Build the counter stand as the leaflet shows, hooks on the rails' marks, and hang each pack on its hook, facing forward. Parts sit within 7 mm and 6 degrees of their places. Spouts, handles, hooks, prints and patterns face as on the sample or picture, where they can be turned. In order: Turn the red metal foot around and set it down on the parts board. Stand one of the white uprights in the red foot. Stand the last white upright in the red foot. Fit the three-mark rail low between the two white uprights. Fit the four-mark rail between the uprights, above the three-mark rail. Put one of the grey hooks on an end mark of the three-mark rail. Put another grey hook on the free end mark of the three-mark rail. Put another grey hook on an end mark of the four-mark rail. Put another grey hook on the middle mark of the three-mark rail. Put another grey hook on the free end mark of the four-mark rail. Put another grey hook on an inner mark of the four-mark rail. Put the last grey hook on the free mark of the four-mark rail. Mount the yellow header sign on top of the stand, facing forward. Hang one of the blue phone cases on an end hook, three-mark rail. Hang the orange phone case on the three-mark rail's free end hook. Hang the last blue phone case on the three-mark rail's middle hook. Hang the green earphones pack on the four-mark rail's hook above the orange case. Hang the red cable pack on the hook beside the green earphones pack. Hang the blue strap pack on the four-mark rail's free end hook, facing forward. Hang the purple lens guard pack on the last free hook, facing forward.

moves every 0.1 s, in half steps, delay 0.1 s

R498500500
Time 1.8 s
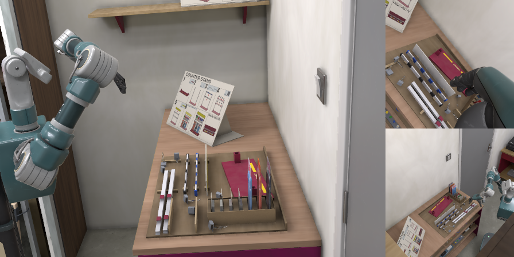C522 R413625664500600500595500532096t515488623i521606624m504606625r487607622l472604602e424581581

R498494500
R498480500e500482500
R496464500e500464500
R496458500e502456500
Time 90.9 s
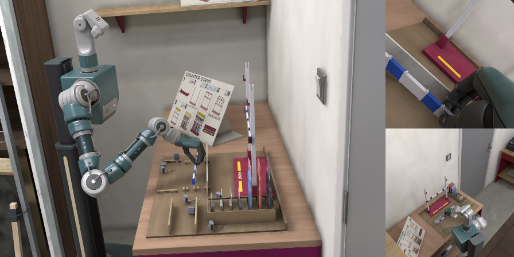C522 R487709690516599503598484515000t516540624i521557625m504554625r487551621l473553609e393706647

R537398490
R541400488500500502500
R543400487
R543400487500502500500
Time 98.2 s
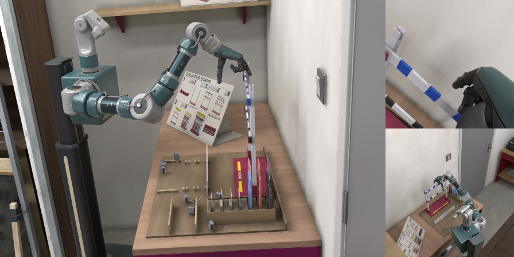C522 R529623676512599504598488513071t515489623i515605623m506544576r490541570l478538562e448639652

Rl501501499
Rr500500499
hold
R496500504502498500500t501509502i500490502l500500499
R487508509502494500500t501514502i500485502
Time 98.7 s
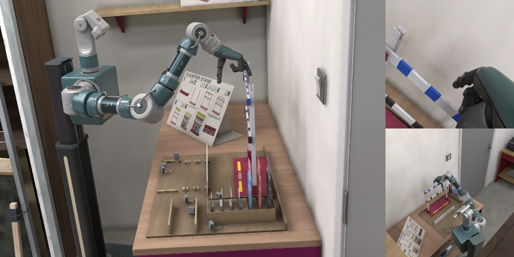C522 R529623676512599504598488513071t515488623i515605623m506544574r490540566l479539560e448639652

R475520515504488502500t501516501i500483501
R458536525508480501500t500512500i500487500
R445546532512472501500t500511500i500487500
R438554537514468502500t500513500i500487500
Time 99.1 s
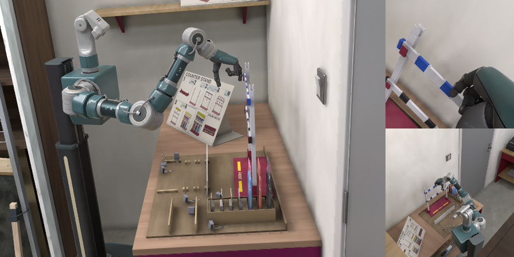C522 R523629680511599510596487523043t515506624i515585625m506544574r490540566l479539559e447645650

R436558539515466504500t500513500i500488500
R436560539513464505500t500510500i500488500
R438562541513464505500t500509500i500490500
R440564541515464504500t500509500i500496500
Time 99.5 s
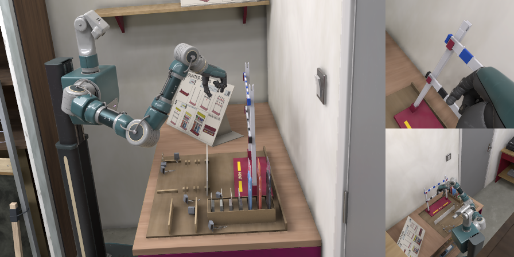C522 R510641687504598521588486545022t515520625i515570625m506544574r490540566l479539559e442660647

R444566540515464506500t500500499i500498500
R448568540513464507500t500506498i501491498m500500499r500500498l500500499e465554494
R450570542513464507500t500503500i500498500m501500500r500500499l500500501e460544486
R452572541513464509500t500507499i500495499m500500499l500500499
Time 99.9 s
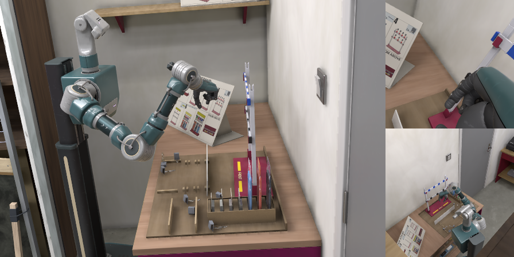C522 R498655696494595530575484565012t515526623i516562625m506544574r490540565l479539559e436674647

R454574541511464511500t501512497i501491497m500500497r500500497l500500498
R458576543511464511500t499499500i499501500m499500500r500500501l501500500
R460576542509466509500t499496502i499506502
R464578542509466509500m500500502r500500502l500500502
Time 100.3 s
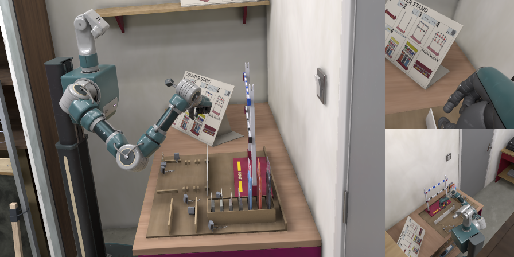C522 R488670704478591535557483580004t516533623i516559624m506543573r490540565l479539558e430684649

R466578542509464511500e484530516
R468582542507464513500e487520507
R472584541507466511500e492520515
R474586543507466511500e499524526
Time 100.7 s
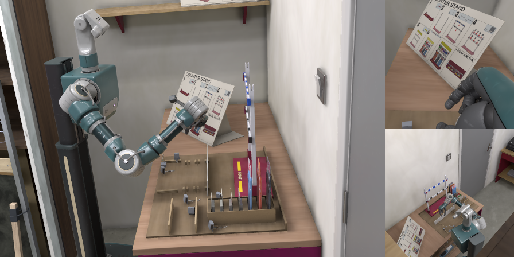C522 R481687712462587532537482591011t515528625i515565626m506544574r490540566l478539560e426691652

R475586545505466513500e504512522
R476584543503466514500e509508523
R478578537505468512500e511508529
R481562532505476508500e510504523
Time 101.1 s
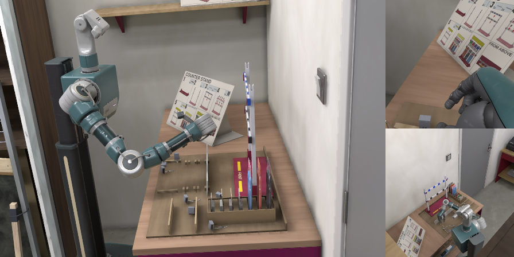C522 R475705720447581525515480597011t515528625i515565626m506544574r490540566l478539560e427694657

R486542524503484506500e511494509
R493518511500492502500e508492501
R498506504e504496500
hold
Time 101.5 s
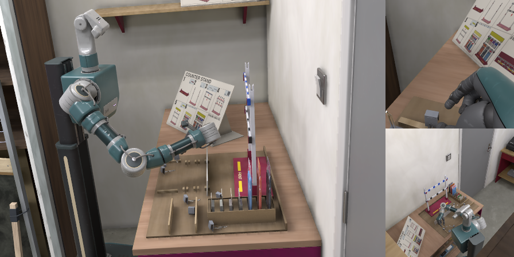C522 R472712723442579521506479598011t515528625i515565626m506544574r490540566l478539560e428694660

hold
R491506511498498500500
R482514518
R476524521498496500500
R474530517
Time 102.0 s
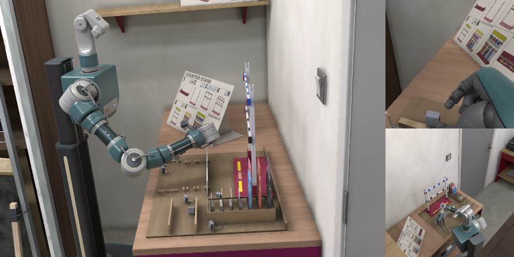C522 R471714725442579520505479598011t515528625i515565626m506544574r490540566l478539560e428695660

R477528510
R480524504
R488514501
hold
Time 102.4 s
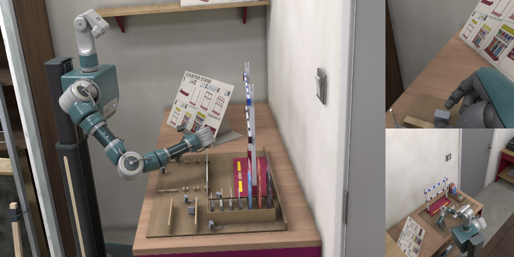C522 R466719727441579518504480598011t515528625i515565626m506544574r490540566l478539560e424698661

hold
Rt500505500i500496500
Rt500507500i500494500
Rt500507500i500493500
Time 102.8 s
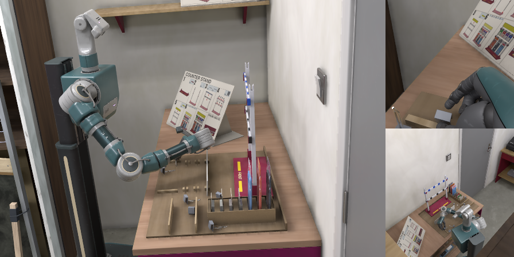C522 R466720727441579519504480598010t515529625i515564626m506544574r490540566l478539560e424699660

Rt500506500
Rt500506499i500500499
Rt501504498i501494498
Rt501508497i502489497m500500498r500500498l501500498
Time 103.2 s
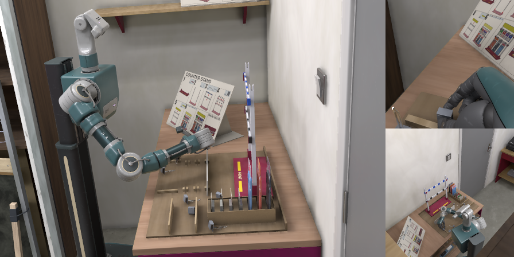C522 R466720727441579519504480598001t515536625i515560626m506544574r490540566l478539560e424699660

Rt501511496i502484495m500500497r500500497
Rt501513496i502485495m500500497l501500497
Rm500500497r500500497
Rt501514495i502487495m500500497r500500497l501500497
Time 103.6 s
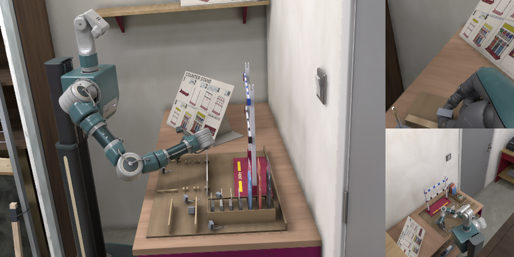C522 R466720727441579519504480598000t515536624i516558626m506544571r490540563l479539558e424699660

Rm500500497r500500497
Rm500500497r500500497l500501498
R498498502498500500500m500500497r500501497l500500498
R498482502496498500500
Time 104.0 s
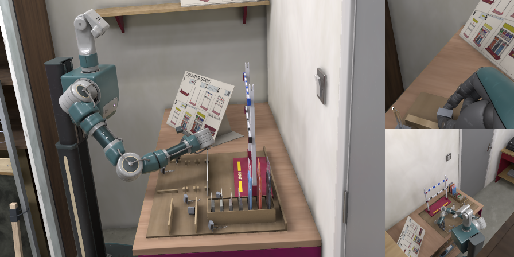C522 R466720727441579519504480598000t515536624i516558626m506544568r490540560l479539555e424699660

R500462502494498501500t502513496m500500497r500501498l500501498
R510442499494504501500
R519432492494512499500
R531438485496522498500m500501498r500501499l500501499
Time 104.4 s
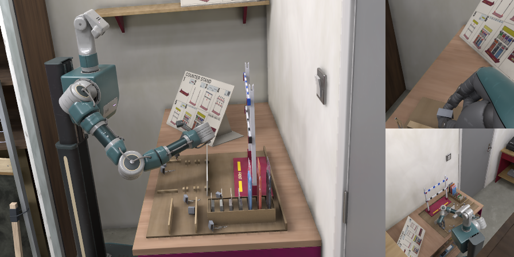C522 R467713727441579516504483598000t514536624i516557625m507544565r490541557l479540552e426696660

R540452478498532500500
R546460475498538500500
R546462477498538500500r499501499
R544462477498538500500
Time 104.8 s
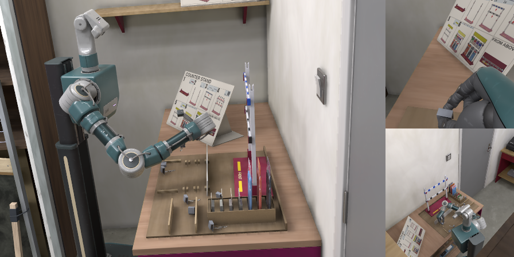C522 R475702723446580526524485596001t515536624i516557625m507545563r490542557l478541551e427692655

R544462477500538500500
R544462477500538500500
R544462477498538500500
R542462477498538500500
